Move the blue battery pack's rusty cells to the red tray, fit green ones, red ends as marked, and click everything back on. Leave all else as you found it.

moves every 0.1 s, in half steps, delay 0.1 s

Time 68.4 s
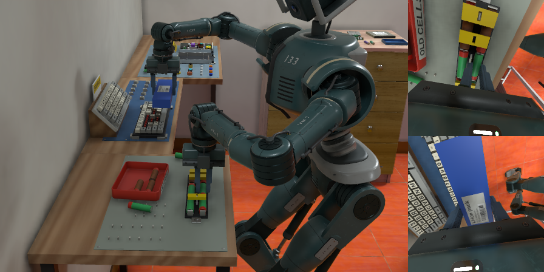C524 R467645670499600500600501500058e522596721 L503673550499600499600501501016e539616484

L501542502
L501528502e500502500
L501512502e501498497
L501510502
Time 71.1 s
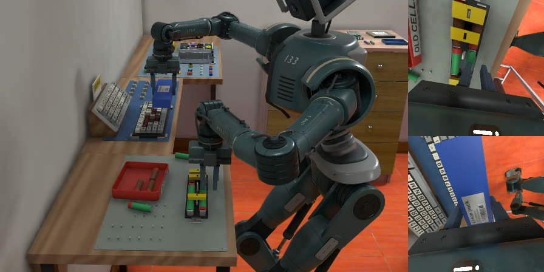C524 R467645670499600500600501500058e522596721 L507671550498600500600502500020e541615482

L502540499
L502526499
L502508499
L502504499
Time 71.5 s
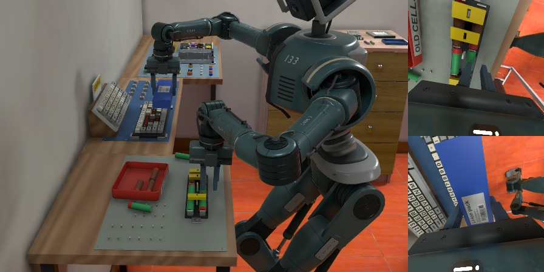C524 R466646670500600500600500500058e522596721 L507671550498600500600502501021e541615482

L500504500
L500504500
hold
L500502500499500498537
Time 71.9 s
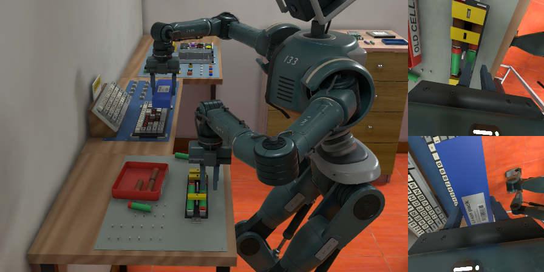C524 R466646670500600500600500500058e522596721 L507670550499600500600501501021e541615483

L500490500
L498472501
L493462513
L488464529
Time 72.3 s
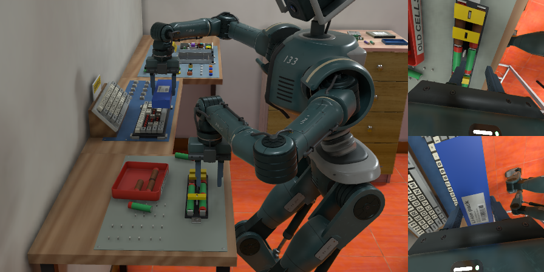C524 R466646670500600500600500500058e522596721 L507666551500600499600500501053e539613483

L476478550
L468492565
L470500564e448500554
L476504551e463500541
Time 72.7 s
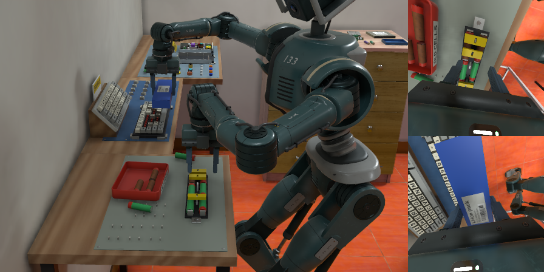C524 R466646670500600500600500500058e522596721 L501663563501600499600499500058e528612493

L486504529e480500523
hold
hold
hold
L501504496
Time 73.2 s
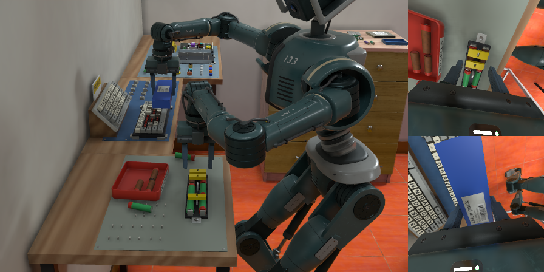C524 R466646670500600500600500500058e522596721 L499663566500600500600500501058e525612497

L500510492
L499514490
L500516492
L501516496
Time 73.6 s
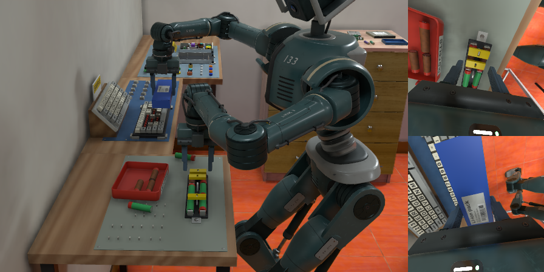C524 R466646670500600500600500500058e522596721 L499665565500600499600500501058e527614495

L501518497
L500518500
L500516500
L500514500
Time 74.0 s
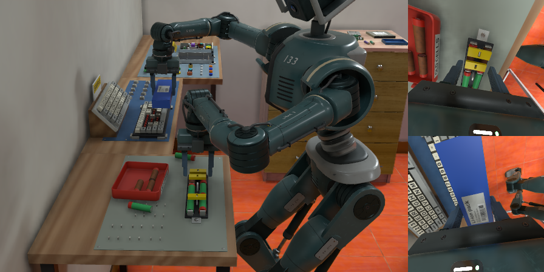C524 R466646670500600500600500500058e522596721 L499669564500600500600500501058e527615495

L500510500
hold
hold
hold
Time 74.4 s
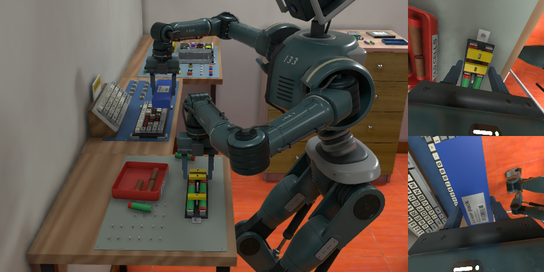C524 R466646670500600500600500500058e522596721 L499671564500600499600500501058e527616495

L500500500500500500460
L500500500500500500460
L500500500500500500460
L500500500500500500490
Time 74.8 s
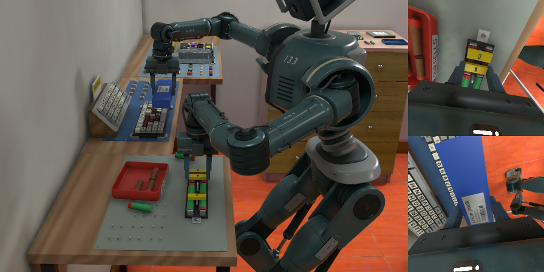C524 R466646670500600500600500500058e522596721 L499671565500600500600500501046e527616495

L500500500500500500490
L500500500500500500490
L500492500
L500478500
L499472490
L500478475
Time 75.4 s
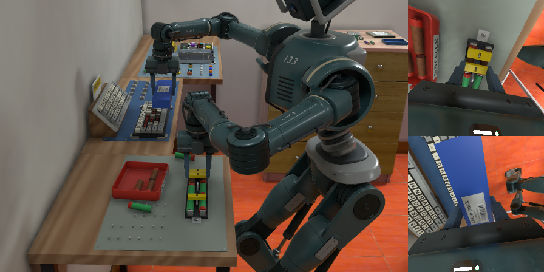C524 R466646670500600500600500500058e522596721 L499668564500600499600500501046e527614495

L500490460
L500500454
L501506462
L500510481
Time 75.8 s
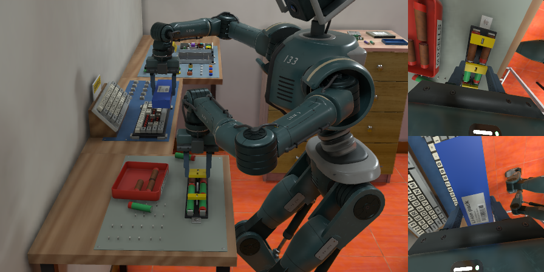C524 R466646670500600500600500500058e522596721 L499666556500600500600500501046e533613489

L501508496
hold
hold
L501506502
